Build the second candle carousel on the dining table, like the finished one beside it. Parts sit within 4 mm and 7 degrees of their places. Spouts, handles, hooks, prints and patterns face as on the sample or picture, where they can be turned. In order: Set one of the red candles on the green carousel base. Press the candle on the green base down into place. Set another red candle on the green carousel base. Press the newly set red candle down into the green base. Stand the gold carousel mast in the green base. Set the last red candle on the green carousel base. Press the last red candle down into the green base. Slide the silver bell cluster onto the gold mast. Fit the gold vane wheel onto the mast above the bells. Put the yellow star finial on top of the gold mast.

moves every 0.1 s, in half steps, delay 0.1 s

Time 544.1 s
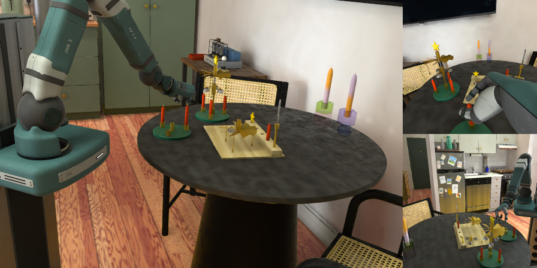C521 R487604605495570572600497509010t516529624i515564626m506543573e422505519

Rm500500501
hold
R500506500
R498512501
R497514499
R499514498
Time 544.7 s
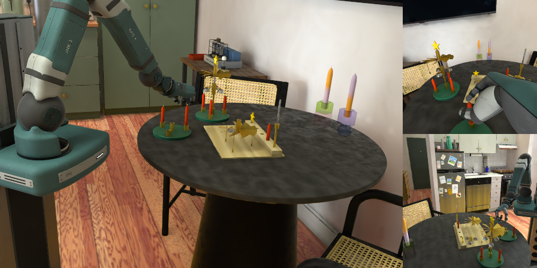C521 R487606606495570572600497509010t516529624i515564626m506543574e423506520

R499512498
R498516497
R498520497
R498522497i499503500
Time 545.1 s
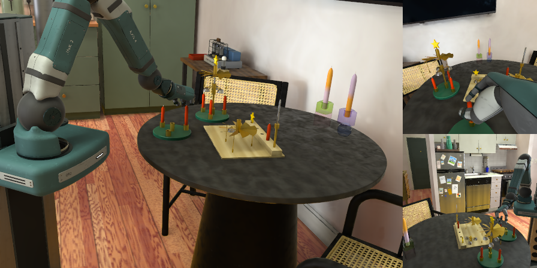C521 R487607605496569572600497509009t516529624i516562625m506543574e424506521

R497526499i498504501
R498528501i498506501
R498528501i497507502
R497528499
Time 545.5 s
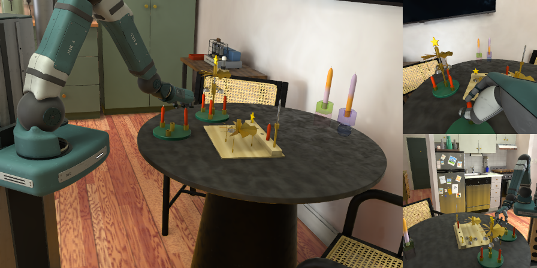C521 R487610605496569572600496509008t516529624i517561624m506543574e425507522

R497530499i497507502
R497536499i496507502
R497542499i496508502
R497546499i495510502
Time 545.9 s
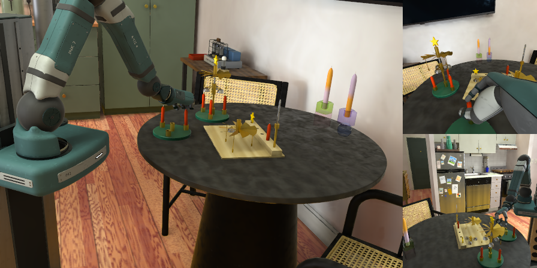C521 R487611605497568573599495509008t516529624i517560624m506543574e427508524

R496548500i495511502
Ri494513502
hold
Ri493514503
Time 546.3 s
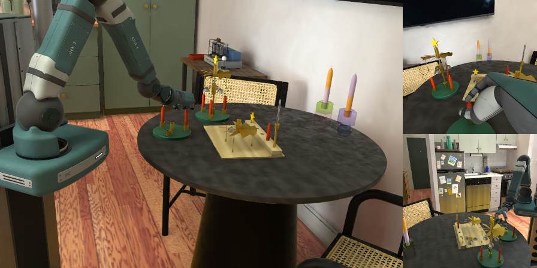C521 R488611605498567574599493509007t516529624i517560624m506543574e427509524

R493542500t499499500i492516503
R493524500t500499500i492517503
R496506500i491517502
R497502499i492515501
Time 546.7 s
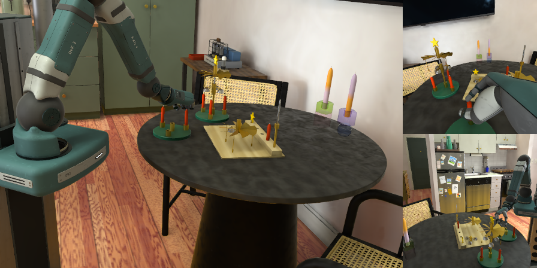C521 R487611605497568573599494509010t515529625i516564625m506543574e426508523

R498502497
R500494488498502504500
R507480477498504501500i496500499
R522470459500508500500i501490499
